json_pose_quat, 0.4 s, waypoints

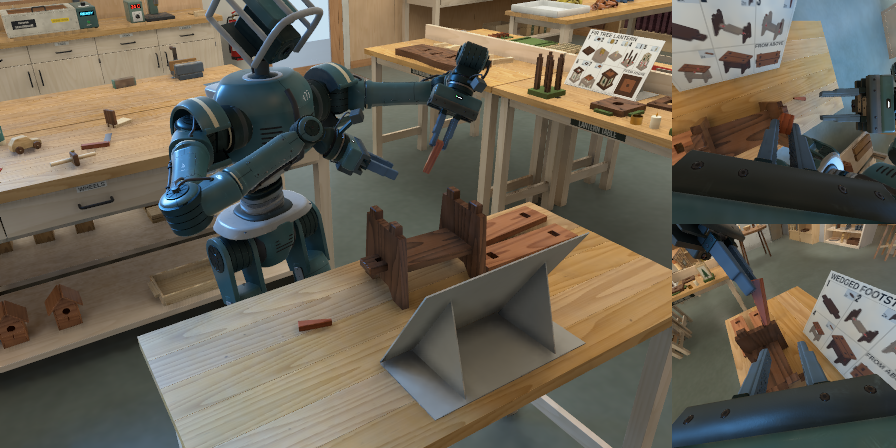R 437 21 1207, 50 70 -50, 81 -58 0, 38. L 480 144 1245, 4 -59 -81, -71 -58 40, 15. Base. Camera 1245 -897 1726, -65 60 -47, 70 72 -4
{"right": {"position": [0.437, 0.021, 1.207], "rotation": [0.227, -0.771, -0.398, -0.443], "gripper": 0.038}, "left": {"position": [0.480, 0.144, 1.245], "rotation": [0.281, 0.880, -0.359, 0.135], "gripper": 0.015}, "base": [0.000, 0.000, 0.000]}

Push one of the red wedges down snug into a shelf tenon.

{"right": {"position": [0.438, 0.021, 1.207]}, "left": {"position": [0.486, 0.222, 1.235], "rotation": [0.245, 0.774, -0.565, 0.143], "gripper": 0.000}}
